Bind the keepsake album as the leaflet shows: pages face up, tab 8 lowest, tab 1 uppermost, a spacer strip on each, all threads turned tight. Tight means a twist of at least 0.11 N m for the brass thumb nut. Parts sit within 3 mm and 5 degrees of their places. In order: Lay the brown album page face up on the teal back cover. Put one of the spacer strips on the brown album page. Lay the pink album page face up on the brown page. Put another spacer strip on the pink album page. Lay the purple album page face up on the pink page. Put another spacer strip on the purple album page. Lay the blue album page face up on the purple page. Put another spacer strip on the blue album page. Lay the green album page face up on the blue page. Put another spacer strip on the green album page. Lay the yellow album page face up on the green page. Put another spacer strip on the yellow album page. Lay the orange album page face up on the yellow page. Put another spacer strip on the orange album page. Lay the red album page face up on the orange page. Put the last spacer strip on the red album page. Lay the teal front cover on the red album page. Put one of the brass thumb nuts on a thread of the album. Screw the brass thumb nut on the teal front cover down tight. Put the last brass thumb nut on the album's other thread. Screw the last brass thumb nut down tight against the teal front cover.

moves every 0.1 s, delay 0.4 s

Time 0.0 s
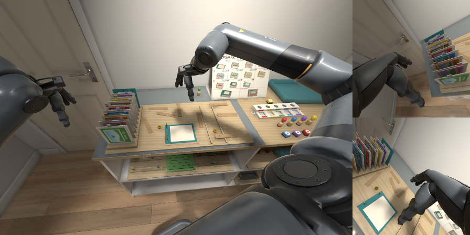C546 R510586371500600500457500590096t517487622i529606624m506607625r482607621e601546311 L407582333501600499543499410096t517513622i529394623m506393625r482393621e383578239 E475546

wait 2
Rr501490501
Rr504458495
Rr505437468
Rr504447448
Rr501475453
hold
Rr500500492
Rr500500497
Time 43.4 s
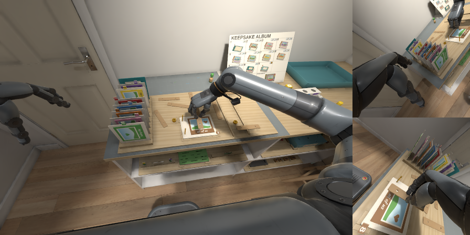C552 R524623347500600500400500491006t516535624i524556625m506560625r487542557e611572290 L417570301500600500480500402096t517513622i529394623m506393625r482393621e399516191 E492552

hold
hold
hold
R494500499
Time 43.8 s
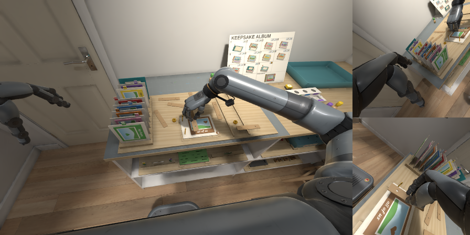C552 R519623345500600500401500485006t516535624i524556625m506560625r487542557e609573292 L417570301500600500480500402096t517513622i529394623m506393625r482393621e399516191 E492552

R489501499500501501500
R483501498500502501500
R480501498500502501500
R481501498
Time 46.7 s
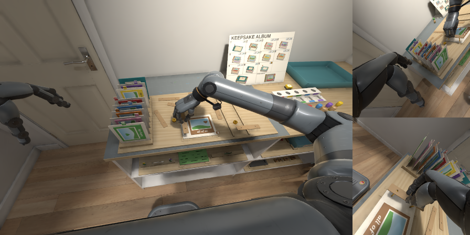C552 R509626344498600500401498488006t516535624i524556625m506560625r487542557e604577296 L417570301500600500480500402096t517513622i529394623m506393625r482393621e399516191 E492552

R500501500
R500502500
hold
hold
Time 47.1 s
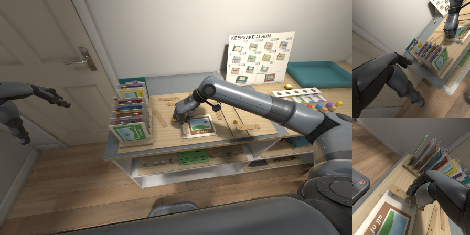C552 R509628344498600500401498488006t516535624i524556625m506560625r487542557e604578296 L417570301500600500480500402096t517513622i529394623m506393625r482393621e399516191 E492552

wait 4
R500502501
hold
R499501502500501500500
R500500500
hold
hold
hold
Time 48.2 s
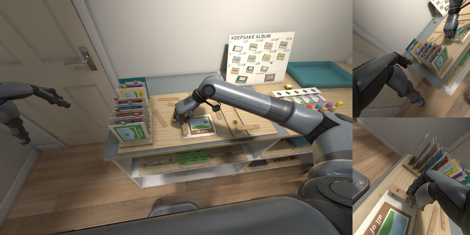C552 R509629344498600500401498488006t516535624i524556625m506560625r487542557e604578296 L417570301500600500480500402096t517513622i529394623m506393625r482393621e399516191 E492552

hold
hold
hold
hold
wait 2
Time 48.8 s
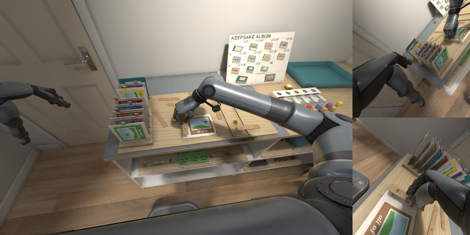C552 R509629344498600500401498489006t516535624i524556625m506560625r487542557e604578296 L417570301500600500480500402096t517513622i529394623m506393625r482393621e399516191 E492552

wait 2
R500502499
R500506499
R500510500
R500513500
R500514500
R500513500
R500510500
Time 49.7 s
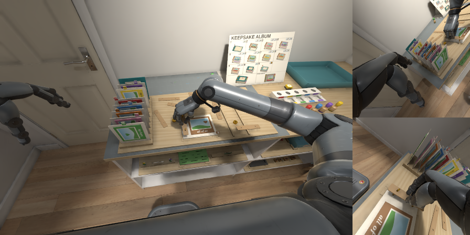C552 R509631344498600500401498488006t516535624i524556625m506560625r487542557e604579296 L417570301500600500480500402096t517513622i529394623m506393625r482393621e399516191 E492552

R500507500
R500504500
hold
hold
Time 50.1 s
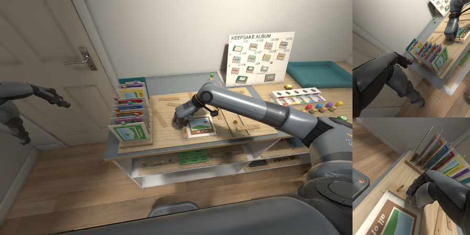C552 R509636344498600500401498489006t516535624i524556625m506560625r487542557e603581295 L417570301500600500480500402096t517513622i529394623m506393625r482393621e399516191 E492552

hold
Rt502511496i500496498m500495498
Rt501505498i500500499m500497499r500499504
Rt501499499i500505500m500501499r500500506
Rt501497500i501505500m500502500r500500507
Rt501496500i500505500r500500506
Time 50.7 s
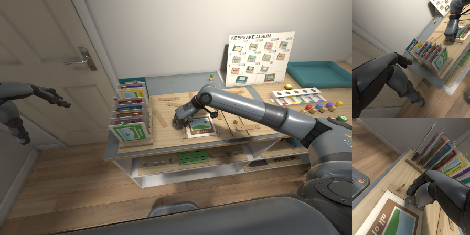C552 R508638344498600500401498489006t516535624i524556625m506560625r487542557e603582295 L417570301500600500480500402096t517513622i529394623m506393625r482393621e399516191 E492552

Rm500501500r500499504
R500499500
R500496500r500499501
R500489500
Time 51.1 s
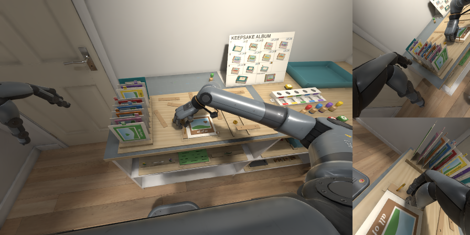C552 R509638344498600500401498489009t517535623i525559625m506561624r487542563e603582295 L417570301500600500480500402096t517513622i529394623m506393625r482393621e399516191 E492552

R500480499
R499471499500501500500t499500500
R498462499500504500500
R495460499500510500500
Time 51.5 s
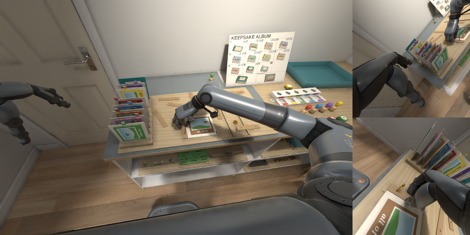C552 R508637344498600500401498489014t517531624i525562625m506562624r487541567e603581295 L417570301500600500480500402096t517513622i529394623m506393625r482393621e399516191 E492552

R490461497500517500500
R486465495500524499500
R483467494500529499500
R481469495500531499500
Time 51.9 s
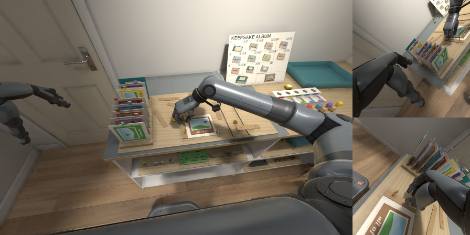C552 R508625344498600500400498491014t517531624i525562625m506562624r487540567e605577296 L417570301500600500480500402096t517513622i529394623m506393625r482393621e399516191 E492552

R481469494500531500500
R481470494500531500500
R480472494500531500500
R477476493500529500500
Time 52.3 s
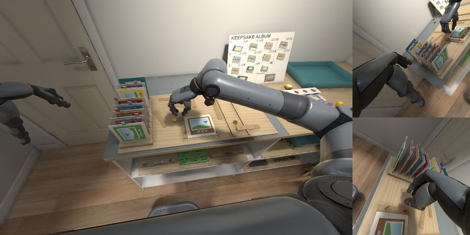C552 R503609342499600501403499524014t516531624i525562625m506562624r487540567e606572297 L417570301500600500480500402096t517513622i529394623m506393625r482393621e399516191 E492552

R472482492501526500500
R466489491502523500500e456497528
R462495490502520500500
R460498489502519500500
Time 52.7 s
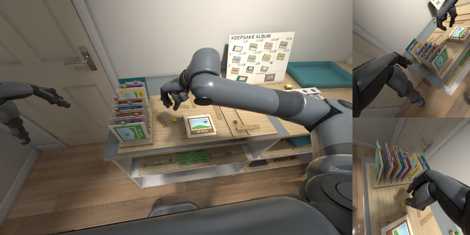C552 R494596339500600500424499565014t516531624i525562625m506562624r487540567e599571303 L417570301500600500480500402096t517513622i529394623m506393625r482393621e399516191 E492552

R460498488503518501500
R461498488503517501500
R463499489502516501500e451484510
R470499492502514501500e461478507
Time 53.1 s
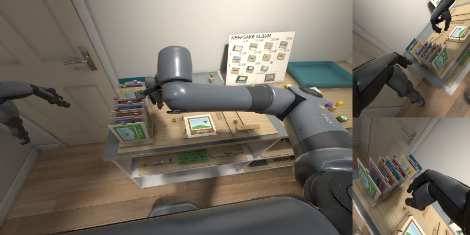C552 R481590335499600502451498587014t516531624i525562625m506562624r487540567e581570315 L417570301500600500480500402096t517513622i529394623m506393625r482393621e399516191 E492552

R480499495502510501500e474481504
R489500496501505501500e483490501
R496499498500502500500e492497500
Re498499500
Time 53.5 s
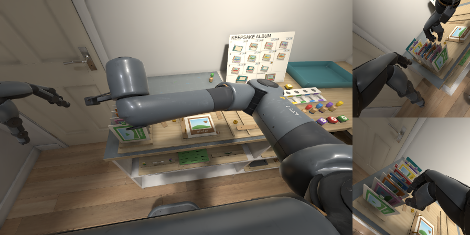C552 R464590330499600505476495597014t516531624i525562625m506562624r487540567e558567321 L417570301500600500480500402096t517513622i529394623m506393625r482393621e399516191 E492552

hold
hold
hold
R497502499e498497500
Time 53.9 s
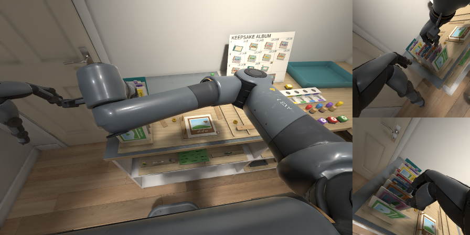C552 R458590328499600506486494599014t516531624i525562625m506562624r487540567e550562321 L417570301500600500480500402096t517513622i529394623m506393625r482393621e399516191 E492552

R495503498500500501500e498492501
R492505497e495489501
R491508497e494487501
R493511498e496486501
R496513499500500501500e500492501
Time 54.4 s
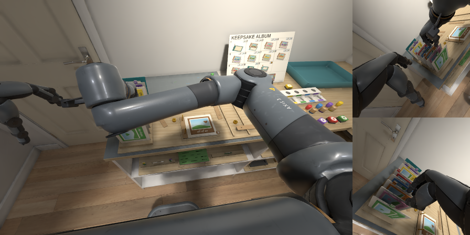C552 R457590328499600506486494599014t516531624i525562625m506562624r487540567e549562321 L417570301500600500480500402096t517513622i529394623m506393625r482393621e399516191 E492552

R498513500 Le500500500
R500513500
R500512500
R500512500
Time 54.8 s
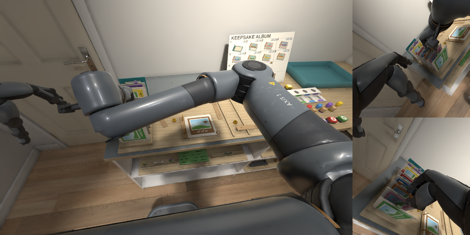C552 R454594327499600506486494599014t516531624i525562625m506562624r487540567e547556322 L417570301500600500480500402096t517513622i529394623m506393625r482393621e399516191 E492552

R500509500
R500508500t501500500
R500506500
R500504499
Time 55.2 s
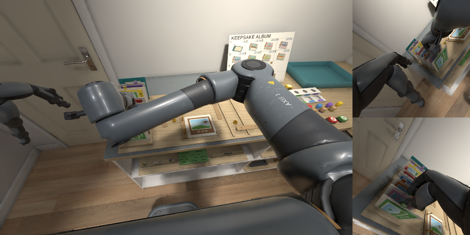C552 R453599327498600506486494599014t516531624i525562625m506562624r487540567e547556322 L417570301500600500480500402096t517513622i529394623m506393625r482393621e399516191 E492552

Rt500498500
Rt500497501
hold
Rt500496501
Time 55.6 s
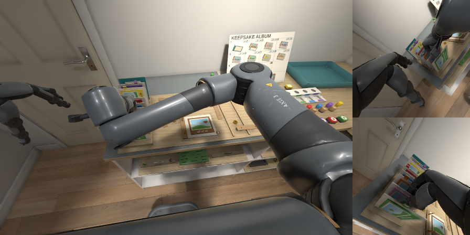C552 R453602328498600506486494599012t517533623i525562625m506562624r487540567e547558322 L417570301500600500480500402096t517513622i529394623m506393625r482393621e399516191 E492552

Rt500501500i500498500m500498500
Rt500505500i500495500m500495500
hold
R501501499t500504500i500495500m500495500
Rt500504500i500495500m500495500
Rt500499500i500495500m500500499
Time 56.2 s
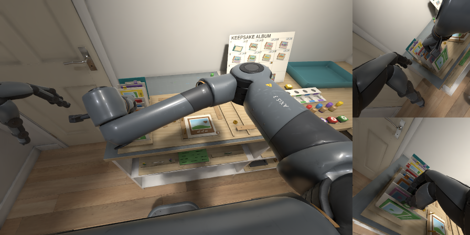C552 R453603327498600506486494599008t517535623i525560625m506560625r487540567e547558322 L417570301500600500480500402096t517513622i529394623m506393625r482393621e399516191 E492552

Rt500506498i500498499m500498499
Rt502517493i500494496m500493496r500500497
Rt503527488i499489494m500488494
R500500500t504527487i499487494m500487493r500500497
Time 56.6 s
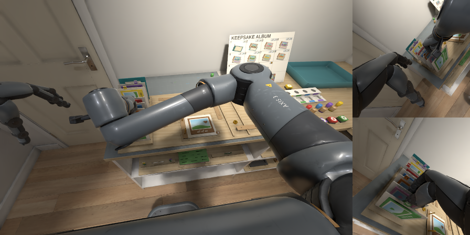C552 R453603327498600506486494599002t517537624i524556625m506556625r487540567e548558322 L417570301500600500480500402096t517513622i529394623m506393625r482393621e399516191 E492552

Rt504526488r500500497
Rr500500497
R500499500r500500497
R500495499r500500497
R500490499
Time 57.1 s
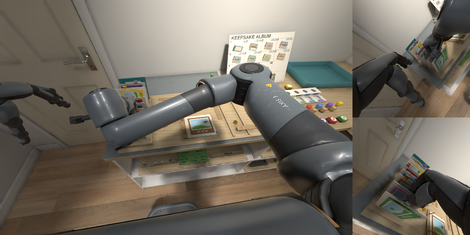C552 R453603327498600506486494599000t516540623i524555624m506556624r487540564e548558322 L417570301500600500480500402096t517513622i529394623m506393625r482393621e399516191 E492552

R500485499r500501497
R500481499
R501483499
R501488499r500501499
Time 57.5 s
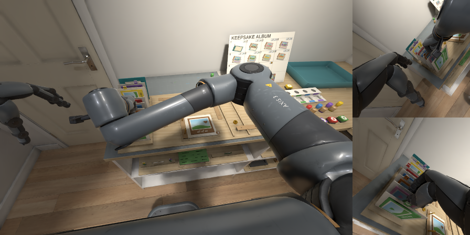C552 R453602327498600506485493599000t516540623i524555624m506556624r487540560e547558322 L417570301500600500480500402096t517513622i529394623m506393625r482393621e399516191 E492552

R500494500
R500498500
hold
hold
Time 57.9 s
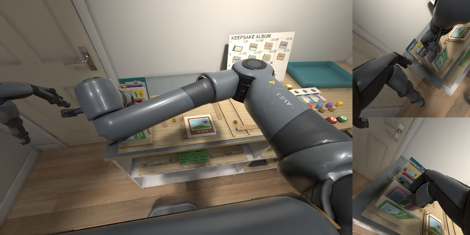C552 R453596327498600506486493599000t516540623i524556624m506555624r487541558e547556322 L417570301500600500480500402096t517513622i529394623m506393625r482393621e399516191 E492552

R508499501
R518497503
R532495505
R544493506
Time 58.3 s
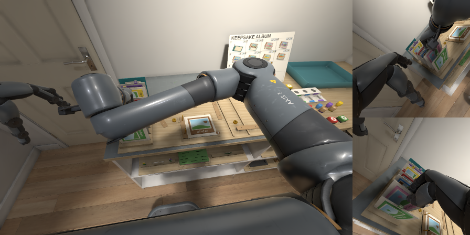C552 R453594327498600506486494599000t516540623i524556624m506555624r487542557e547555322 L417570301500600500480500402096t517513622i529394623m506393625r482393621e399516191 E492552

R551492507e551496495
R553491508499500500500 Le500500500
R549491509497502501500
R543491511496504502500
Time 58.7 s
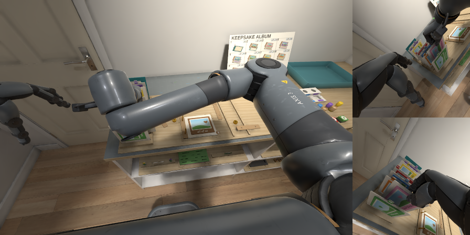C552 R463593328498600506486493599000t517540623i524556624m506555624r487542557e555556322 L417570301500600500480500402096t517513622i529394623m506393625r482393621e399516191 E492552

R536492514493507504500
R529491516491510506500
R524492517489512507500
R523493518488513508500
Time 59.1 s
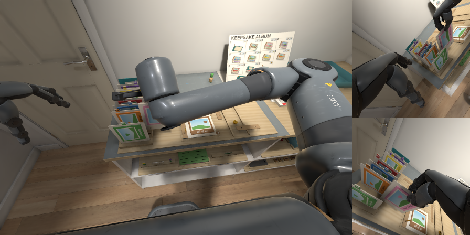C552 R484589332496600504488495599000t517540623i524556624m506555624r487542557e578554318 L417570301500600500480500402096t517513622i529394623m506393625r482393621e399516191 E492552

R523496517488513509500
R523499516489513508500
R524502515489513508500
R524503514489513508500
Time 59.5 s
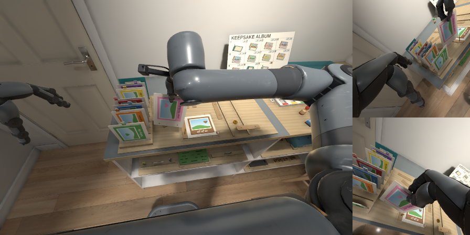C552 R497585339486599491502509600000t517540623i524556624m506555624r487542557e592554311 L417570301500600500480500402096t517513622i529394623m506393625r482393621e399516191 E492552

R524505513489513509500
R525506512489513509500
R525508510488513509500
R525509509488513508500
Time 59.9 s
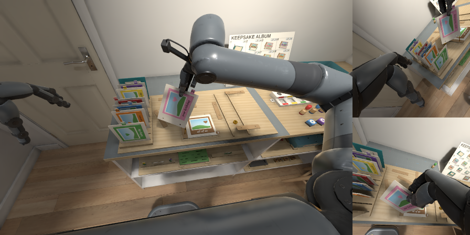C552 R506585346471593479519528594000t517540623i524556624m506555624r487542557e600555306 L417570301500600500480500402096t517513622i529394623m506393625r482393621e399516191 E492552

R525511508488513508500
R524512508489513508500
R524513506489512509500
R524514504489512509500
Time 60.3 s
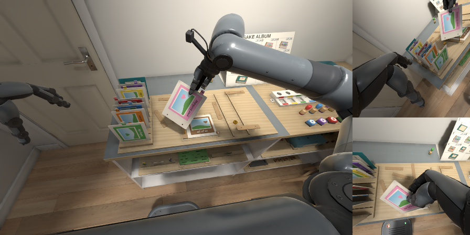C552 R518588351452582469533549581000t517540623i524556624m506555624r487542557e609556297 L417570301500600500480500402096t517513622i529394623m506393625r482393621e399516191 E492552

R524515503489513508500
R523516502488513508500
R522517501488513509500t505525489m500487493r500501499
R522518500489513509500
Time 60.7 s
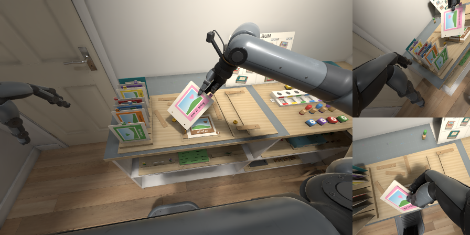C552 R526593354438571467538565566000t517540623i524556624m506555624r487542557e614556291 L417570301500600500480500402096t517513622i529394623m506393625r482393621e399516191 E492552

R522519498489513508500
R521519497488512508500
R519521496488512509500
R518523495489513509500
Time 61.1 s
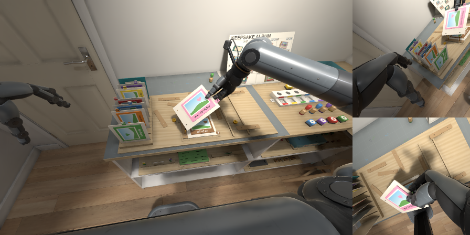C552 R536600355423556469540580545000t517540623i524556624m506555624r486543556e618556285 L417570301500600500480500402096t517513622i529394623m506393625r482393621e399516191 E492552

R518523495489512508500
R516522494490511507500
R512517495492508505500
R508511497495506503500
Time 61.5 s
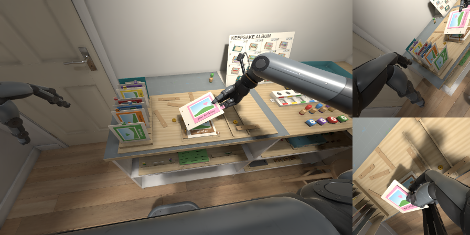C552 R545609353410538478534592520000t517540623i524556624m506555624r486543556e622556277 L417570301500600500480500402096t517513622i529394623m506393625r482393621e399516191 E492552

R503505499498503502500
hold
hold
hold
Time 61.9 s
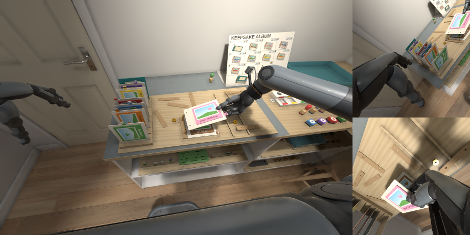C552 R550616352405529485528596506000t517540623i524556624m506555624r486543556e623557275 L417570301500600500480500402096t517513622i529394623m506393625r482393621e399516191 E492552

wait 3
R496501497502499502500e501497498
R492503495504499503500e502496496
R490504494505499503500
R490505494504499503500
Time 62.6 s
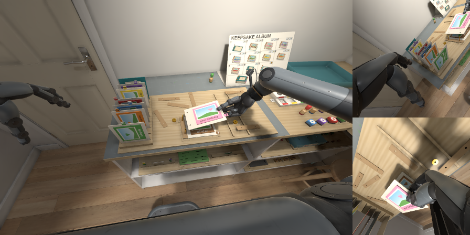C552 R550617352405528487527596504000t517540623i524556624m506555624r486543556e623557274 L417570301500600500480500402096t517513622i529394623m506393625r482393621e399516191 E492552

R493504496502499502500
R496503499
hold
hold
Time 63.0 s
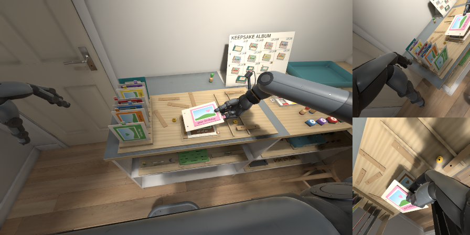C552 R547618350404525486523597510000t517540623i524556624m506555624r486543556e623556273 L417570301500600500480500402096t517513622i529394623m506393625r482393621e399516191 E492552

hold
hold
hold
hold
